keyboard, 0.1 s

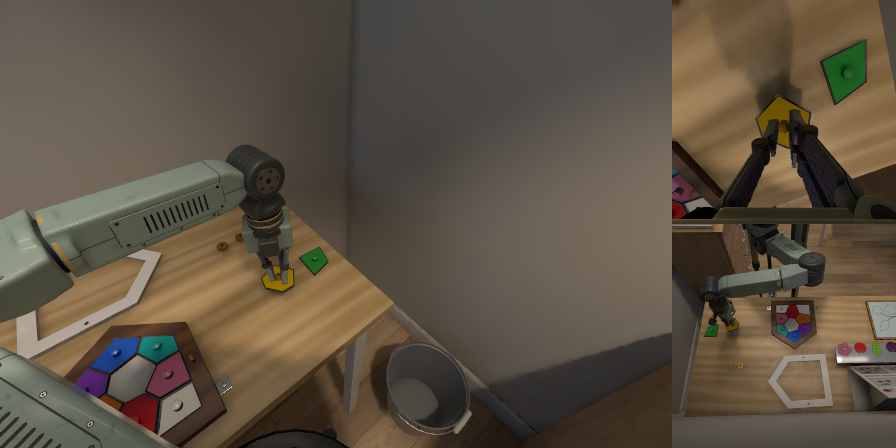R -125 473 381, 0 100 1, 98 0 21, 13. Base. Camera 532, 0 66 75, 100 0 0

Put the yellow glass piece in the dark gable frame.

> a17 r4 s14 x6
